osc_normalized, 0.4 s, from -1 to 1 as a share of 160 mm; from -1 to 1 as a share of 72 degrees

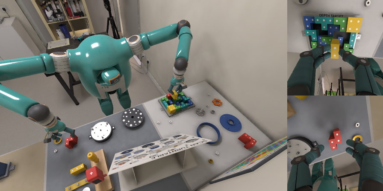R 376 -331 106, 1 -1 -100, -35 -94 1, 56, tips 0 -37 145, 12 36 146, -12 36 146. L 362 381 122, 0 3 -100, 0 -100 -3, 17, tips 0 17 145, 12 -17 146, -12 -17 147. Base. Camera 818 -41 787, -60 25 -76, 40 91 -2

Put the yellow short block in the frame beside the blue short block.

[0.000, 0.000, 0.000, 0.000, 0.000, 0.000, 0.10, 0.000, 0.000, 0.000, 0.000, 0.000, 0.000, 0.000, 0.000, 0.000, -0.004, -0.001, -0.117, 0.003, 0.000, 0.000, 0.97, 0.000, 0.000, 0.000, 0.000, 0.000, 0.000, 0.000, 0.000, 0.000, 0.000, 0.000, 0.000]
